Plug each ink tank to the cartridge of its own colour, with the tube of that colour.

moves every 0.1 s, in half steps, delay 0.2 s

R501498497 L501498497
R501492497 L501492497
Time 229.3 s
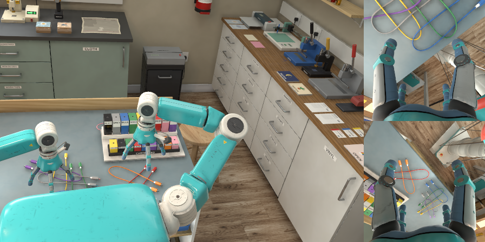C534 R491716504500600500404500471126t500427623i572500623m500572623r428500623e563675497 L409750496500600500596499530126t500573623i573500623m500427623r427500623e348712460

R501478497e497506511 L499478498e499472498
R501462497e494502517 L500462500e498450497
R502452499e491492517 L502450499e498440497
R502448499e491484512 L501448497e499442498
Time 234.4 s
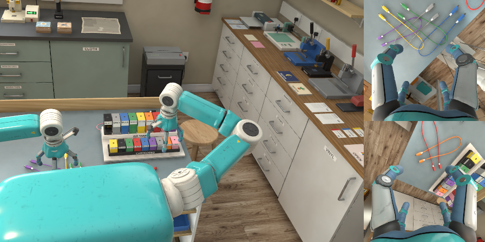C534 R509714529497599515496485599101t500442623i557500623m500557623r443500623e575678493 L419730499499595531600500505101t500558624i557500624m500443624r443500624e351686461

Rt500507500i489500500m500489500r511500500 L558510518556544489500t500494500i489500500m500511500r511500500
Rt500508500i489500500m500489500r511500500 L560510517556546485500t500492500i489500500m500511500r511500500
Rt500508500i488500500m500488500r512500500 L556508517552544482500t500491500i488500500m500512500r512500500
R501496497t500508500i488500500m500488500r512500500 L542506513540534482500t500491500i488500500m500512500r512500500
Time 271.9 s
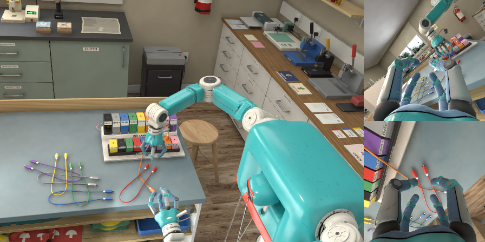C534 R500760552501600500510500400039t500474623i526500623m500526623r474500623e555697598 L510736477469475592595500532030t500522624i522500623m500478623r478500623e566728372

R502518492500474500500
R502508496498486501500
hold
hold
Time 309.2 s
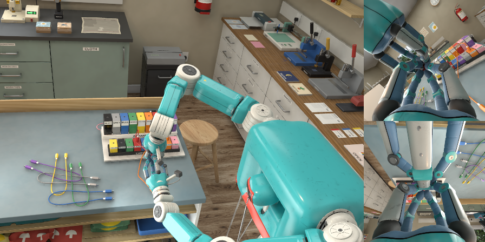C534 R498724516488591540415469544004t500488622i513500623m500506619r493500619e525667564 L500727510470475592595500531005t500510622i514500623m500492623r494500623e557720405

R504494495e502488499 Lt500493496i486500493m500514492r514500492
Rt500504497i490500494m500498499r502500498 Lt500492496i485500492m500516491r516500491
Rt500497499i500500498m500507502r494500501 Lt500491495i483500491m500517489r518500489
Rt500492501i506500500m500513504r488500503
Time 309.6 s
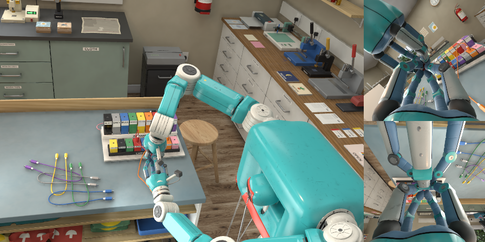C534 R498724517488591540415469544004t500488622i513500623m500506619r493500619e525665564 L500727510470474592595500531005t500510622i514500623m500492624r494500623e557720405

Rt500492502i507500501m500513504r488500504
R501496497t500493502i507500502r492500503 Lt500494497i488500494m500512493r513500493
R500496500497500499500t500492501i508500501m500507501r493500501
R500498504481498495500t500491501i508500500m500505500r495500500
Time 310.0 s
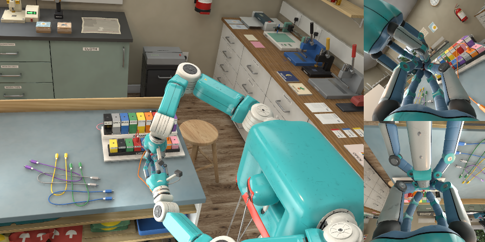C534 R498723516488591540415469543023t500482623i518500623m500518623r482500623e525665564 L500727510470475592595500531005t500510622i514500623m500492623r494500623e557720405

R500500509464498488500t500491501i505500500 Lr513500492
R500500516444496483500i501500500
R497500520430496478500i499500500
R496498521422496475500t500499500
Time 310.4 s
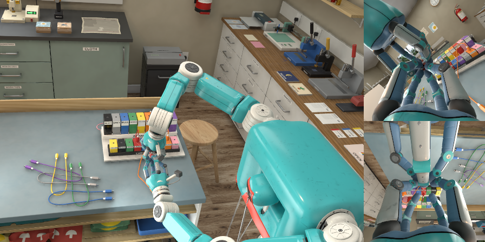C534 R498724517493597522413483547035t500475623i525500623m500523623r477500623e531667575 L500727510470474592595500531005t500510622i514500623m500492623r494500623e557720405

R495498519422498475500t500503500i499500500 Lt500493496i485499492m500513493r515499491
R495500516422498475500t500504500 Lt500494497i487499493m500512494r513499492
R497504511422498475500t500504500 Li487499493
R498506505422498475500e523538524 Lt500493496i486499492m500512493r514499491
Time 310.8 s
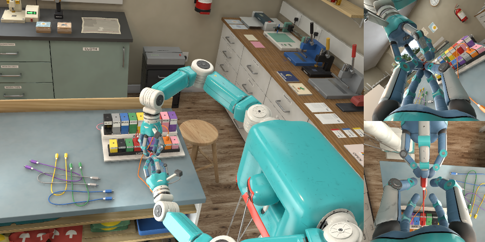C534 R497724520511593465413526542036t500474623i524500623m500523623r477500623e544673591 L500727510470474592595500531005t500510622i514500623m500492624r494500623e557720405

R502506499422498475500 Lt500492496i484499492m500514492r516499491
R503504494424500476500e504576507 Lt500494496i487499493m500511493r513499492e502502499
R504506491430500478500e503604501 Lt500494497i487499493m500511494r513499492
R508506486447500484500e502590496 Lt500493496i485499492m500513493r515499491
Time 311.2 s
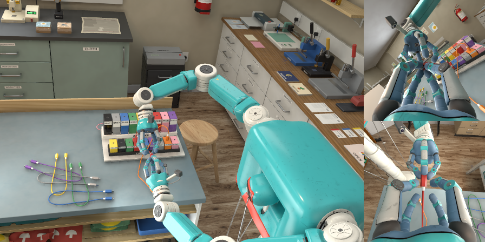C534 R497725520526555421421559515033t500477623i524500623m500523623r477500623e547685594 L500727510470475592595500531005t500510622i514500623m500492624r494500623e557720405

R510506481469500490500t500505500i496500500m500496500r504500500e503564494 Lt500491496i484499491m500515492r517499490
R509500483486500496500i495500500r505500500 Lt500494497i487499493m500511494r513499492
Rt500506500i495500500m500495500 Li487499493r513499492
Rt500505500i495500500m500495500r505500500 Lt500493496i485499492m500513493r515499491
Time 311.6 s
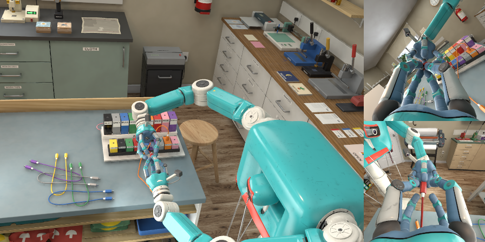C534 R498726516530522407428569494029t500479623i522500623m500522623r478500623e548699594 L500727510470475592595500531005t500510622i514500623m500492624r494500623e558720405

Rt500505500i495500500m500495500r505500500 Lt500491495i483499491m500514492r517499490
R502498499t500505500i495500500m500495500r505500500 Lt500493496i485499492m500513493r515499491
Rt500505500i495500500m500495500r505500500 Lt500492495i484499490m500514491r517499489
Rt500505500i495500500m500495500r505500500 Lt500491495i482499490m500516491r518499488
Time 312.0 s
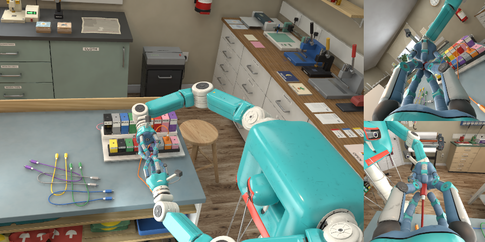C534 R498726516529522407428569493017t500486623i516500623m500516623r484500623e548699594 L500727510470475592595500531005t500510622i514500623m500492624r494500623e558720405

Rt500500499i494500500m500495500r501500500 Li482499490r518499488
Ri494500500m500495500 Li482499490r518499488
Ri494500499m500500499 Li482499490r518499488
Rt500507497i495500496m500494496r509500496 Lt500494497i487499493m500510494r514499492
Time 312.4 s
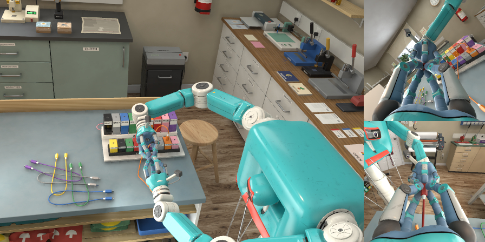C534 R498726516530522407428569493012t500487624i511500624m500512624r485500624e548699594 L500727510470475592595500531004t500510622i514500623m500492624r495500623e558720405

Rt500511496i490500494m500489494r515500493 Li487499493r514499492
Ri490500493m500488494r516500492 Li486499492m500511493r514499491
Ri489500494r514500493 Lt500492495i484499491m500513492r516499489
Lt500491495i483499490m500515491r518499488
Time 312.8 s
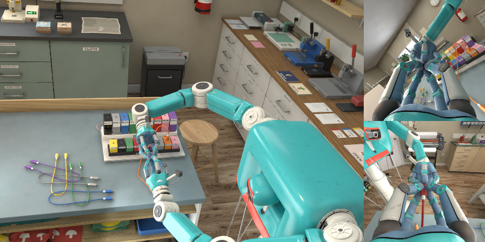C534 R498726516530522407428569493009t500489623i509500623m500511623r487500624e548699593 L500727510470475592595500531005t500510622i514500623m500491624r494500623e558720405

Li482499490r518499488
Lt500491495i482499490r518499488
Li482499490r518499488
Rt500511494i486500491m499485491r518500490 Lt500493497i486499493m500512494r514499492
R502498499500498500500t500519487i475500481m499474481r529500480 L503496498t500498499i495500498m500504498r505500497
R501498502t500527480i466500469m499465469r537500468e501512497 L502496496503500501500t500501500i501500500m500499500r499500500
R495490516t500528478i465500466m499463466r539500464e502512499 L502496496t500502500i502500500m500498500r498500500
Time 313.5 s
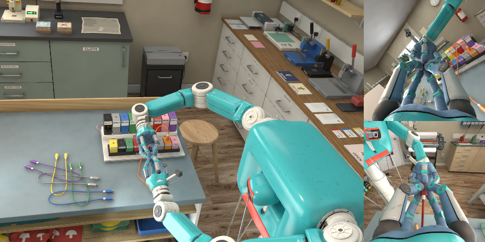C534 R498726516530522407428569493007t500490623i509500622m500510623r487500623e548699593 L500727510470475592595500531005t500510623i514500623m500491624r494500623e558720405

R490480540504500502500i465500467e507504505 Lt500503499i503500499m500497499r497500499
R487470570511500503500t500525481i469500471m499466470r538500467e512498509 Lt500505500i506500500m500493500r494500500
R486470593519500505500i471500475m499467471r539500465e513496511 L502500496t500509501i509500500m500488500r486500500
R494480607528500509500m499467471e519480517 L510504481t500508501i505500500m500490500
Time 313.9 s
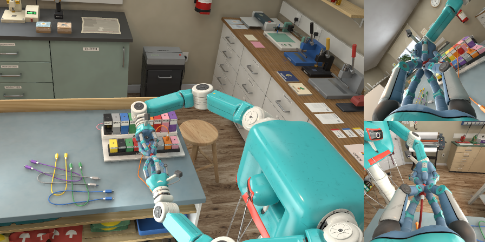C534 R497724522530524408427568494004t500492622i505500621m500508622r486500624e549701594 L500727509470473592595500531010t500513622i516500623m500489623r492500623e558721405

R503492611538502511500t499526480i470500472m499466468r541500461 L516510456
R508494611543502510500t499524482i471500475m498467471r539500464 L526518425
R508496611544502512500t499524482m498467471 L533526405
R506498612542502513500t499524482m498467471 L534526402
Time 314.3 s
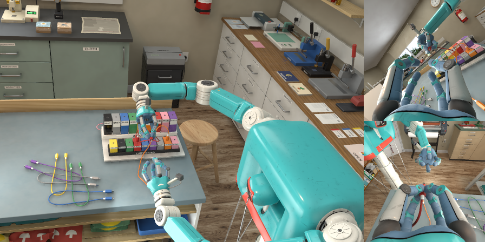C534 R495722546527547416423563511004t500492622i505500621m500509622r486500624e554693599 L502729503470473592595500531029t500521623i522500623m500479623r479500623e559724394

R507498613542502513500t499526479i470500472m498466468r541500460e519450512 L530522412
R507498613542502513500t499524481i472500475m498467471r540500463e519448510 L524516433
R508498611542502513500t499524481m497467471 L516510456
R508498611542502513500t499524482i472500476m497467471 L509504479
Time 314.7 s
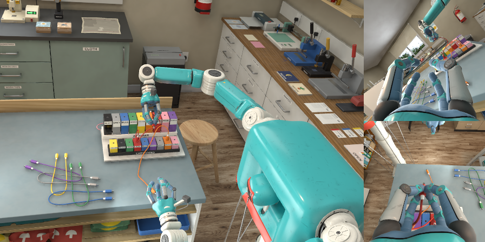C534 R496722574519576438418547532004t500492622i505500621m500509622r487500624e559682601 L509735481470474592595500532030t500521623i522500623m500478623r478500623e564727375

R507500613542502513500t499524482m497467471 L504498495
R506506612541504511500t499524482m497467471
R508512611541504511500t499524482m497467471r540500462
R505526605539502512500t499526480i470500474m497466468r541500459
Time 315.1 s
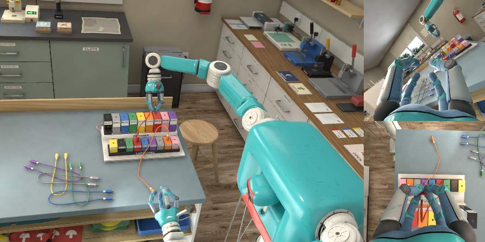C534 R498723596511591461415529544004t500491622i505500621m500509622r487500624e563676603 L510736478470473592595500531030t500521623i522500623m500478623r478500623e565727373

R503538602536500512500t499524482i472500477m497467471r540500462
R502544589530500508500t499526480i471500474m497466468r542500458
R501542575526500506500t498525480i471500475m496466469r541500459
R501532555519500505500t500525481i469500471m500467470r538500467
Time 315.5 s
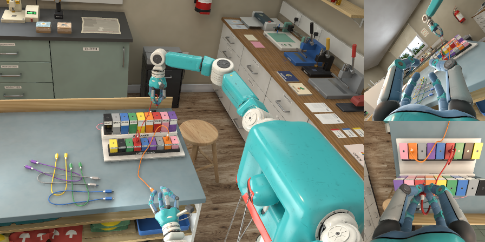C534 R498732622502599489414507551004t500492622i505500621m500509622r487500624e566675604 L510736479470473592595500531030t500521623i522500623m500478623r478500623e565727373

R500520537514500504500
R502508520
hold
Rt500527477i467500466m500464464r541500461
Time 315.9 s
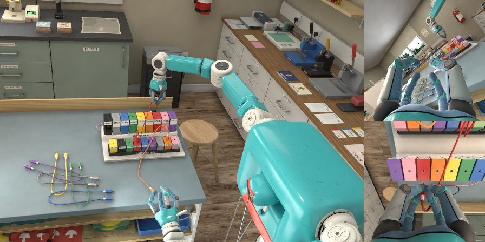C534 R498737630500600500414500551004t500492622i505500621m500509622r486500624e565677604 L510736479470473592595500531030t500521623i522500623m500478623r478500623e565727373

Rt500527478m500464465r541500462
R502496499503500501500t500525481i470500472m500467470r538500467
R503504489512500500500
R504514479521500500500
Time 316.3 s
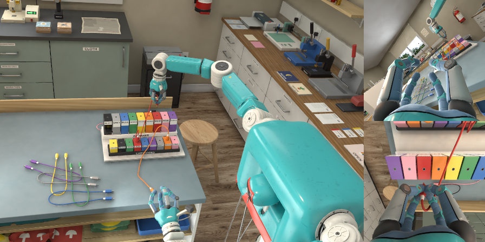C534 R498737631500600501414500551003t500492622i505500621m500508622r486500624e566677604 L510736479470473592595500531030t500521623i522500623m500478623r478500623e565727373

R506520469525500500500
R508524466528500500500
R507528471522500502500
R505526481512500500500
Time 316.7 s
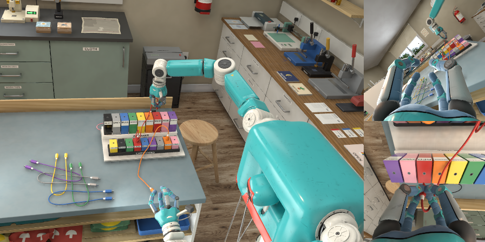C534 R499743624500598521414489550003t500492622i505500621m500508622r486500624e569673605 L510736479470473592595500531030t500521623i522500623m500478623r478500623e565727373

R502520492
R501512502
R499506507
R501504506
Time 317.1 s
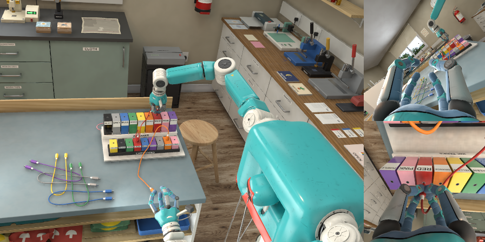C534 R499747623500597524414488550003t500492622i505500621m500508622r486500624e569674605 L510736479470473592595500531030t500521623i522500623m500478623r478500623e565727373

R502508503
R503512501501500497500
R502510499t500527477i467500466m500464464r541500461
Rt500530473i464500460m500462458r544500454
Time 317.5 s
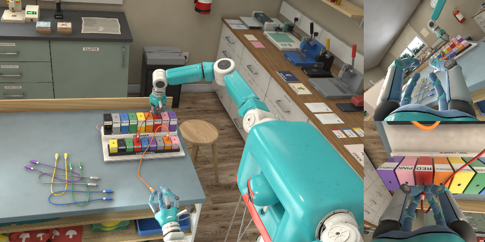C534 R499748624500597524414488550003t500492622i505500621m500508622r486500624e569675605 L510736478470473592595500531030t500521623i522500623m500478623r478500623e565727373

Rt500532469i463500454m500460452r545500448
Rt500532470
R503508501
R501516502499500498500
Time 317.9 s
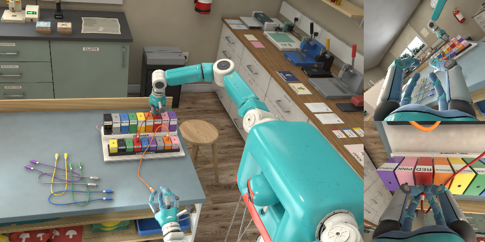C534 R499748623501597525414488550003t500492621i505500620m500508621r486500623e568676605 L510736478470473592595500531030t500521623i522500623m500478623r478500623e565727373

R502524503
R502528503498500497500
R503532505
R503528505
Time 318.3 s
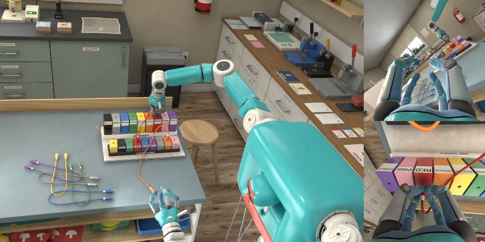C534 R499750623502597524414489550002t500492621i505500620m500508621r486500623e568677605 L510736478470473592595500531030t500521623i522500623m500478623r478500623e565727373

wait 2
R502518503
R502510503499500498500
R501502502500500500500
R500494500
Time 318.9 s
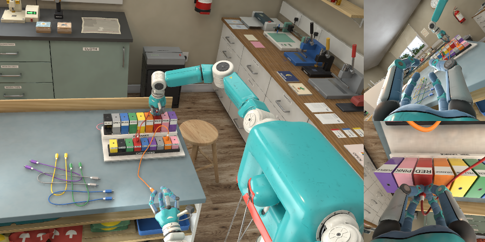C534 R499750623502597524414489550002t500492621i505500620m500508621r486500623e567677605 L510736478470473592595500531030t500521623i522500623m500478623r478500623e565727373

R500492500
Rt500530473i464500459m500461457r544500453
Ri464500458m500461456r544500452
Rt500531471i463500455m500460453r545500449
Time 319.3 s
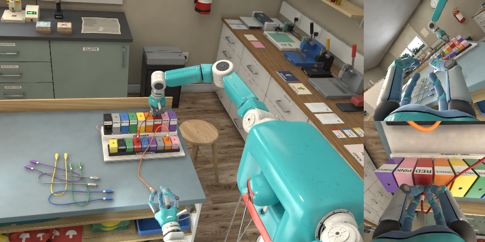C534 R499749623502597524414489550003t500492621i505500620m500508621r486500624e568677605 L510736479470473592595500531030t500521623i522500623m500478623r478500623e565727373

Rt500526479i468500468m500465467r540500464
R500494500t500510494i487500491m500486491r517500491
R500496500t500499500i501500500m500501500r499500500
Rt500498500i502500500m500502500r498500500
Rt500498500i503500500m500503500r498500500
Rt500497499i504500499m500503499r497500499
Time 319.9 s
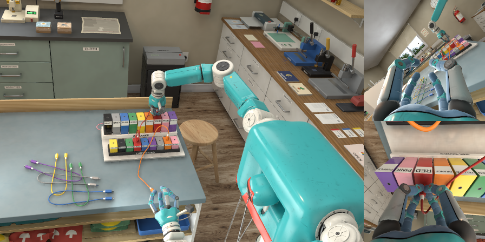C534 R499749623502597524414489550008t500489622i507500621m500510622r483500625e568677605 L510736479470473592595500531030t500521623i522500623m500478623r478500623e565727373

Rt500493500i509500502m500507501r496500499
Rt500492500i510500502r497500499
Rt500495501i508500502m500505501r499500499
Rm500503501
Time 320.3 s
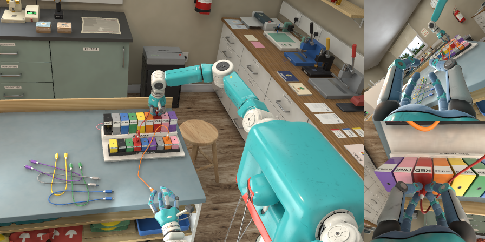C534 R499749623502597524414489550020t500483622i514500622m500516622r480500623e568677605 L510736479470473592595500531030t500521623i522500623m500478623r478500623e565727373

R503496501t500495501i507500501m500507501r496500500
R503480501t500494500i508500500m500508500r494500500
R503458501i507500500
R502430499497500502500t500497500m500504500
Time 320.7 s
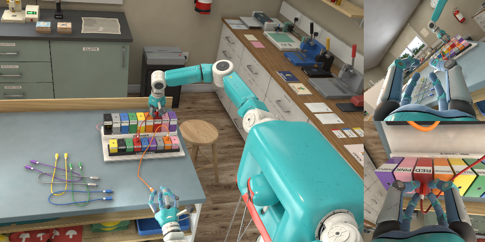C534 R499747624502597524414489550034t500476623i523500623m500523623r476500623e568676605 L510736479470473592595500531030t500521623i522500623m500478623r478500623e565727373

R502412499493500504500
R503412501490500506500
R503422501488502507500
R501438502491502505500
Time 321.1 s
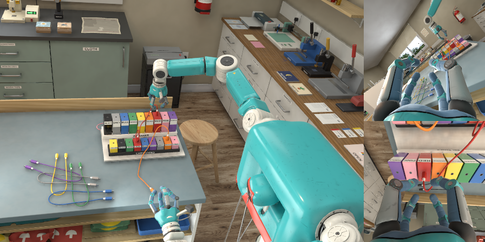C534 R499731623499598520414489550038t500474623i526500623m500526623r474500623e571668604 L510736479470473592595500531030t500521623i522500623m500478623r478500623e565727373

R501458502492500502500
R501480502
hold
R502498499
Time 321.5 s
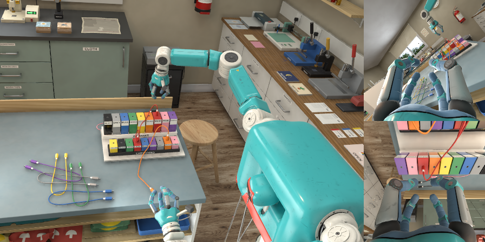C534 R499722623497599514415490552038t500474623i526500623m500526623r474500623e572665604 L510736479470473592595500531030t500521623i522500623m500478623r478500623e565727373

hold
R502498496
R504506482497498499500
R502518460495494498500
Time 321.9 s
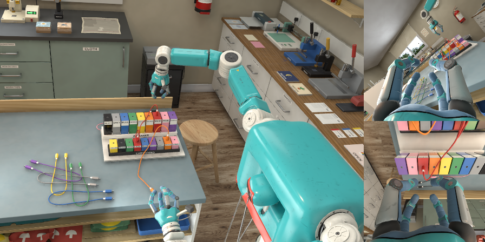C534 R499722623497599514415490551038t500474623i526500623m500526623r474500623e573665604 L510736479470473592595500531030t500521623i522500623m500478623r478500623e565727373

R502530430491490496500
R501540409488488495500
R502542398486488496500
R503540392486486496500
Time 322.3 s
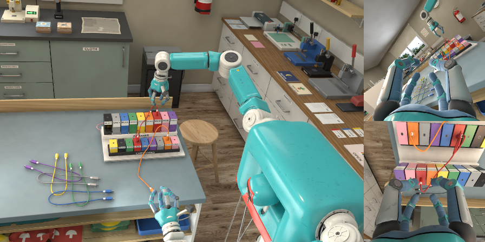C534 R499729609498600508412495546038t500474623i526500623m500526623r474500623e572665604 L510736479470473592595500531030t500521623i522500623m500478623r478500623e565727373

R502530391490486499500
R502522386495486498500
R503514383497486499500
R503510383498486501500
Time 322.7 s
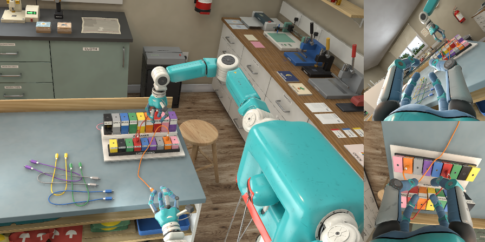C534 R499737581500600501407500536038t500474623i526500623m500526623r474500623e568671604 L510736479470473592595500531030t500521623i522500623m500478623r478500623e565727373

R502514386500488500500
R503524388500486500500e448552481
R503540395500486500500 Le503504501
R502558402500486500500
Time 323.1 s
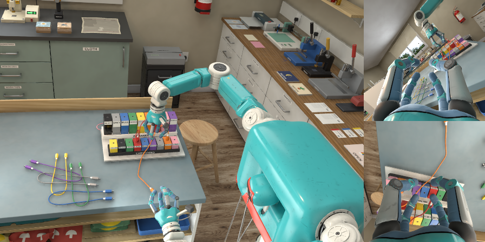C534 R500741556500600501403499526038t500474623i526500623m500526623r474500623e559682601 L510736479470473592595500531030t500521623i522500623m500478623r478500623e565727373

R501570409499486498500
R500572415498486501500
R502570423498488501500
R504560434498490501500
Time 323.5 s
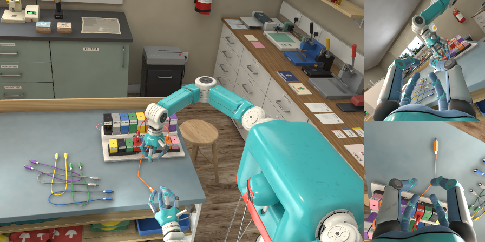C534 R500757537500600501401500516038t500474623i526500623m500526623r474500623e547697593 L510736479470473592595500531030t500521623i522500623m500478623r478500623e565728373

R503544452500492500500
R503530469500494500500
R503514485
hold
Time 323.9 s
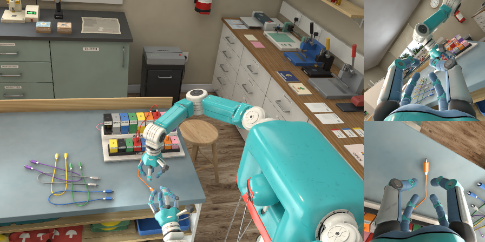C534 R500766527500600500401500510038t500474623i526500623m500526623r474500623e542706586 L510736479470473592595500531030t500521623i522500623m500478623r478500623e565728373

hold
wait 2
R502512499505500504500
R502530496508498507500e495510491
R502544496509496508500
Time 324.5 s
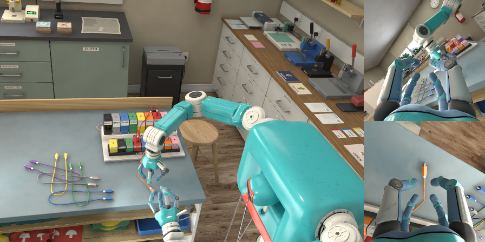C534 R500767527499600502401499511038t500474623i526500623m500526623r474500623e542707586 L510736479470473592595500531030t500521623i522500623m500478623r478500623e565728373

R501548497508498509500
R503544501
R503530501
R503512501
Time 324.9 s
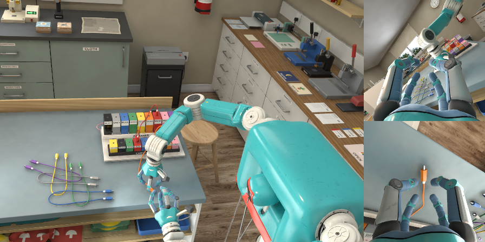C534 R500778526494600507401493509038t500474623i526500623m500526623r474500623e542712583 L510736479470473592595500531030t500521623i522500623m500478623r478500623e565728373

R502502499502498499500
Ri500500501
R503502501500500500500
R503502501t500499501i501500501
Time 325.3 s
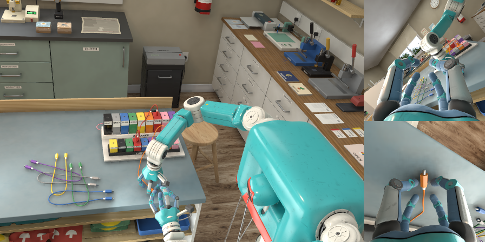C534 R500779526494600508401493508037t500475623i525500622m500526623r474500623e541713583 L510736479470473592595500531030t500521623i522500623m500478623r478500623e565728373

hold
R501500502500502500500
R501500502500504500500t500503501i497500501m500496500r504500500
Rt500511500i489500500m500488500r511500500
